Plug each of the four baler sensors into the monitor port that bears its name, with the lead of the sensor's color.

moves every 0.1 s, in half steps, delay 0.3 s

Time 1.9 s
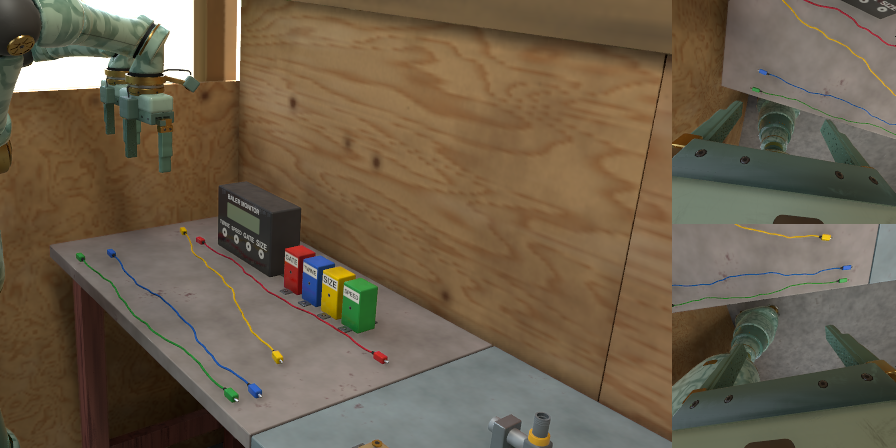C519 R420591589499600500568500427110e387524526 L381604691500600501569500427110e314558715

hold
B501497499
B504489497
B508478495
B511467493
B514458491
B517451489
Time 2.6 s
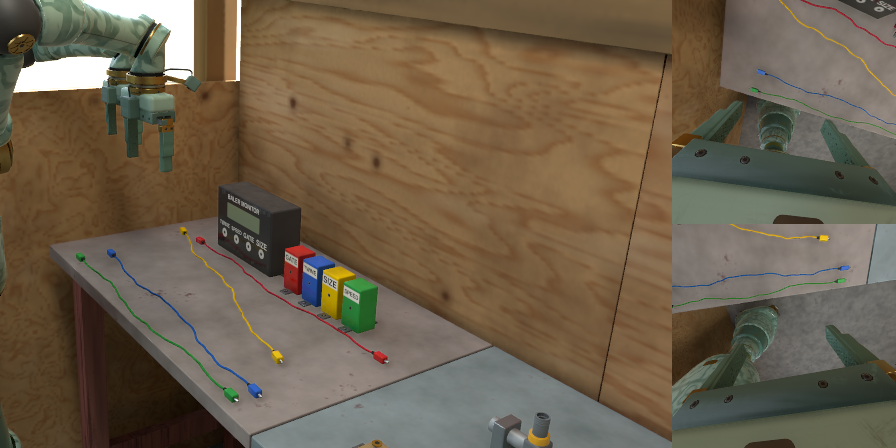C519 R423591587500600499568500426110e391524523 L385604689500600500568500427110e319558712

B519444487
B520440486
B520438486
R501500497 L501498497 B520439486
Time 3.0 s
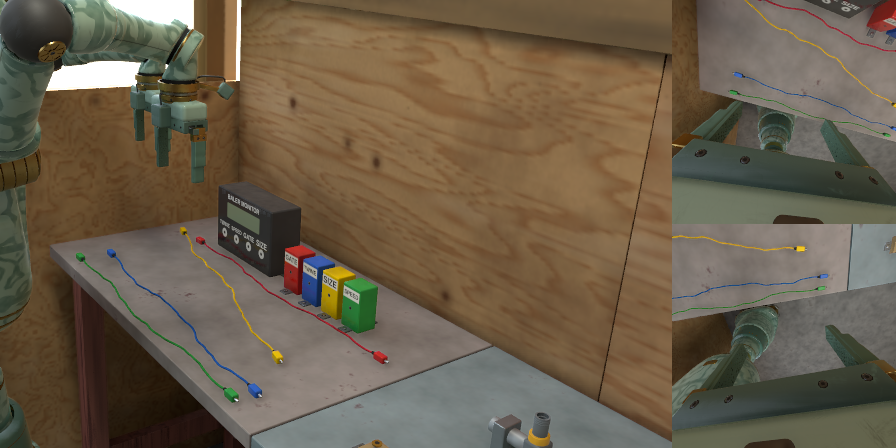C519 R443591572499600500565500424110e408524510 L408604675500600500566500425110e342558701

B520441486
B518445487
B516452489
B514460491
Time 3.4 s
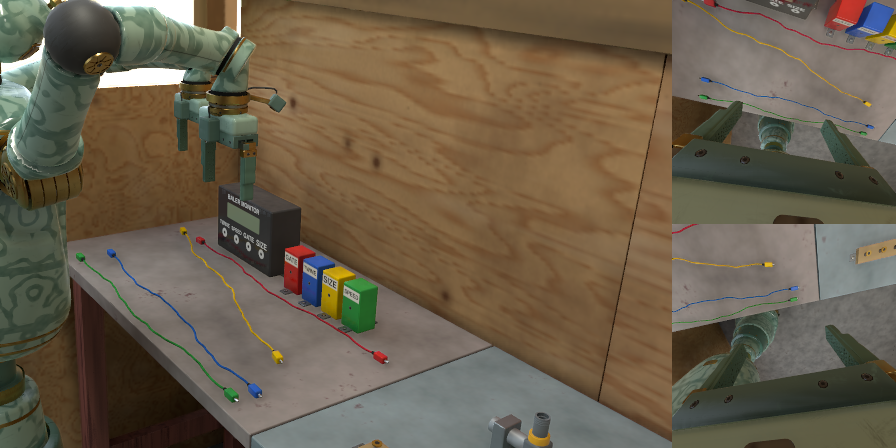C519 R466591552499600500562500421110e428524492 L436603656500600501562501422110e371557686

B511469493
B507480496
B503491498
hold
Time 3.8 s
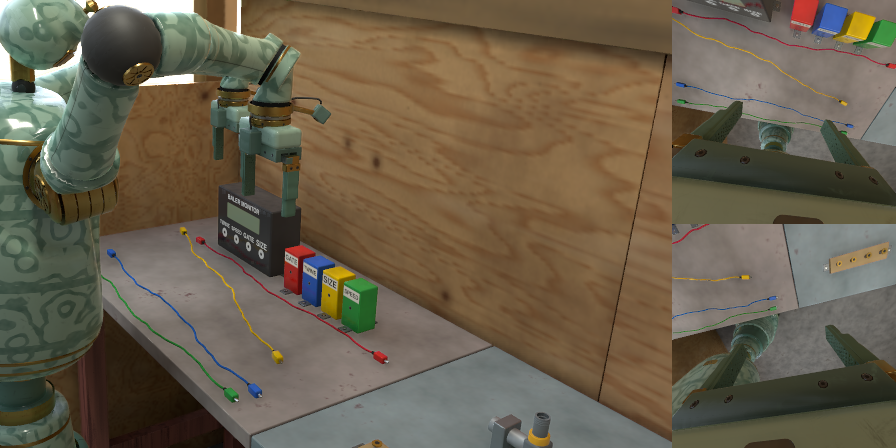C519 R483591537499600500559501420110e442524479 L456604643500600501560501420110e390557675

hold
hold
hold
hold
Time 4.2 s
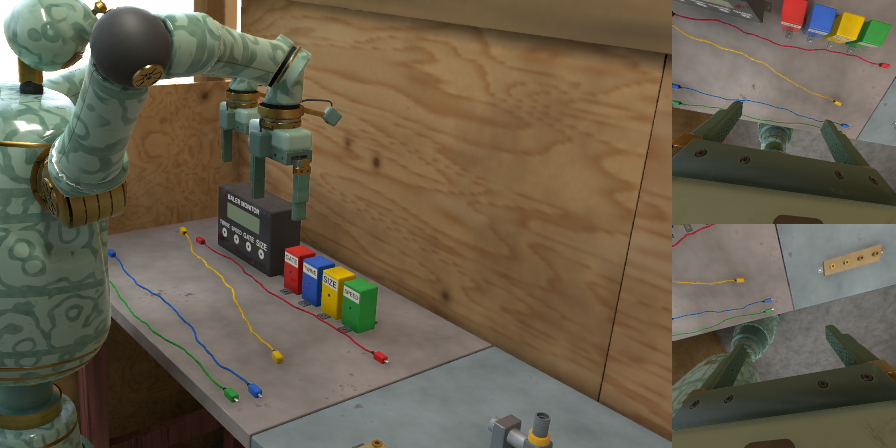C519 R483591537499600500559500420110e443524478 L456603642500600501560500420110e392557673

hold
R502500499502500499500
R509506496505500498500
R517512495509500496500
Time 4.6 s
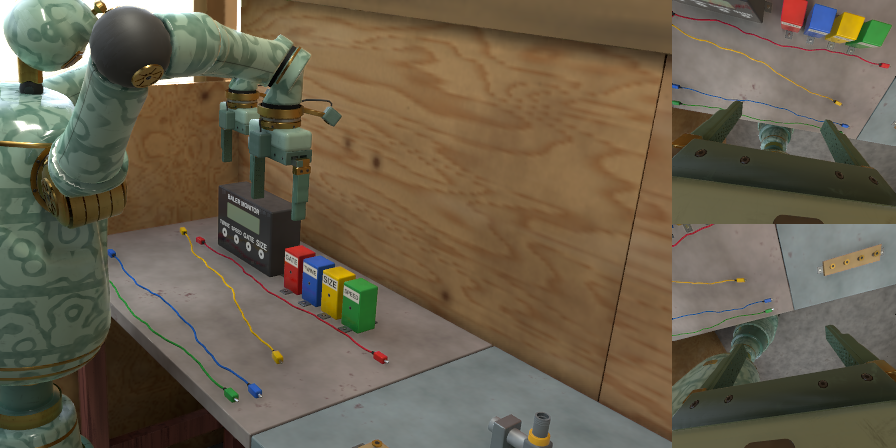C519 R483591536499600500559500419110e443524478 L456604642500600501560500420110e392558673

R521516493510498493500e501520478
R524518496514498492500e502524475
R529524496518498490500e505534467
R534530498519496489500e510542463
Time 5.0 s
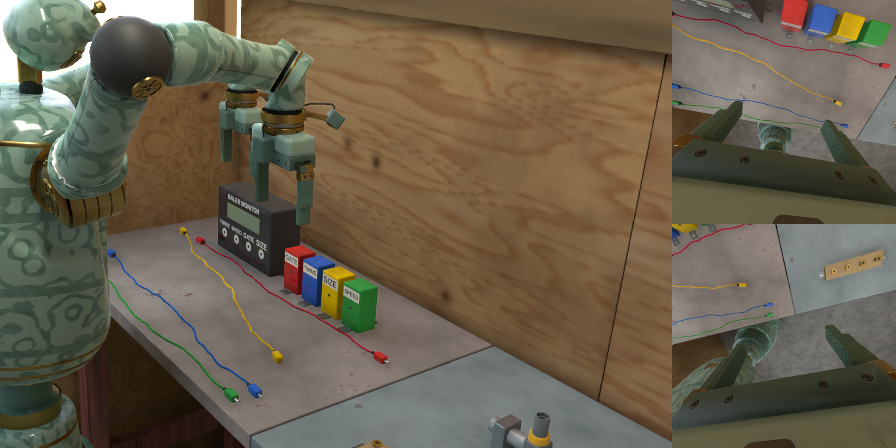C519 R487594536502600506560503420110e444528474 L457604642500600500560500420110e392558673

R538534501521494489500e514552461
R539538509524490485500e514560461
R537542519527488482500e516568462
R535544530528484479500e520574467
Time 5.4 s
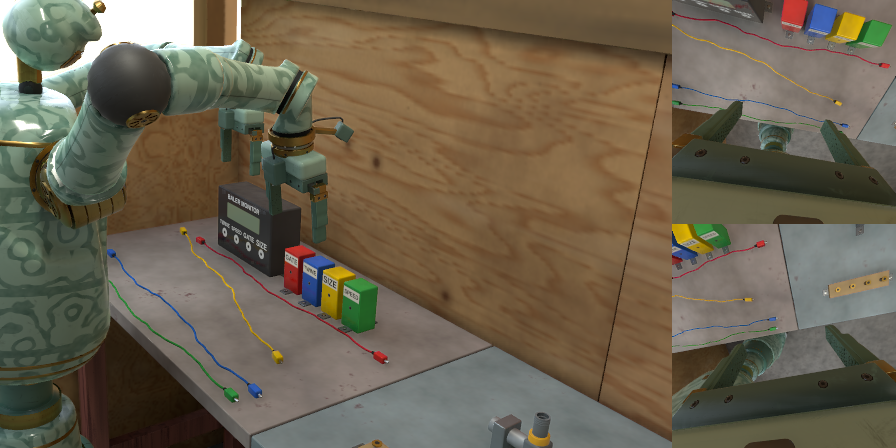C519 R494600535509598520563510423110e446537466 L456604642500600500560500420110e392557673

R533546545530480478500e527582473
R527546560531476476500e533588481
R518540580534472472500e537592490
R502532600536466469500e543596503
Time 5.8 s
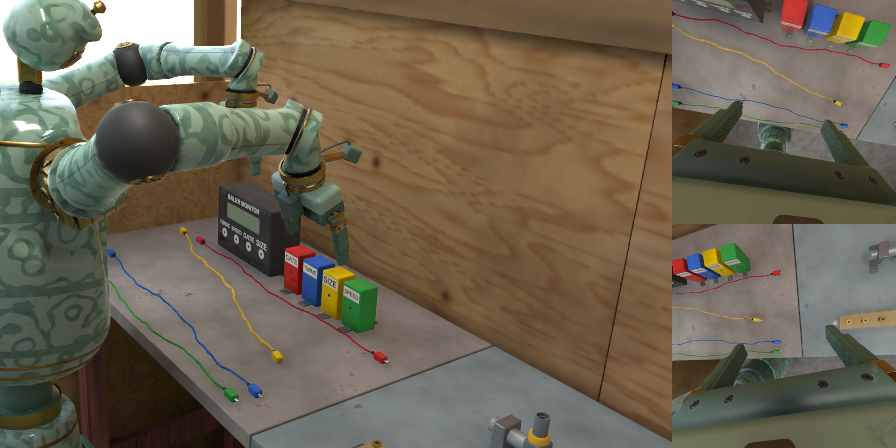C519 R501610542519589542573515434110e451553459 L456604642500600500560500420110e392558673

R487520619539460463500e545592513
R473502632542456457500e550586528
R463478634544454452500e548580536
R460448622545456443500e544560540
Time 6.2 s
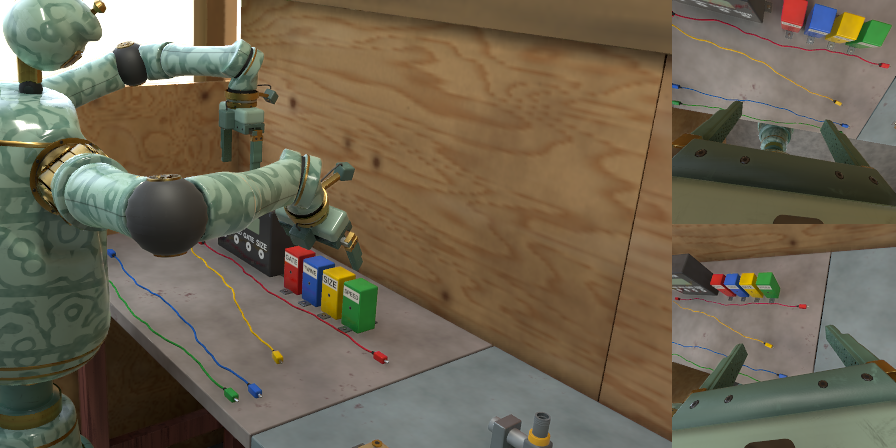C519 R503617563523569568590510458110e460573459 L456603642500600501560500420110e392558673

R462422602545460434500e536538541
R468398577546464425500e526518530
R477380552544470417500e517502519
R484372522544476411500e508492508
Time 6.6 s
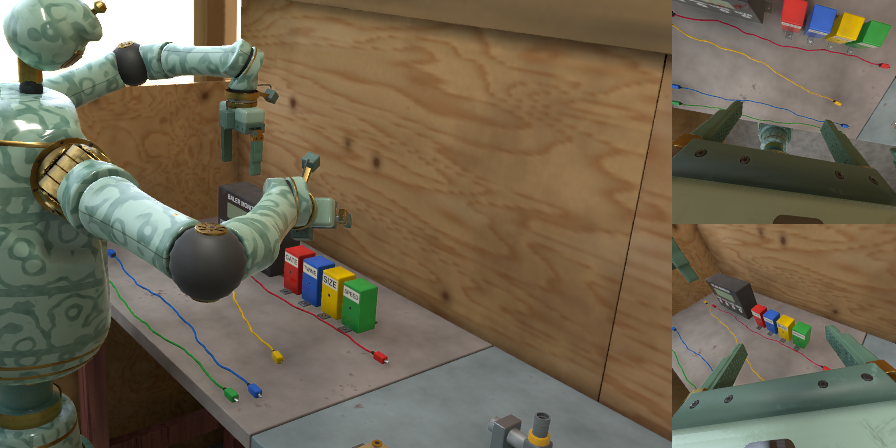C519 R496607589518534592597478489110e470587468 L456604642500600501560500420110e392558673

R481372497540480408500
R471382480537480405500
R459402472530478404500
R444434472524474404500
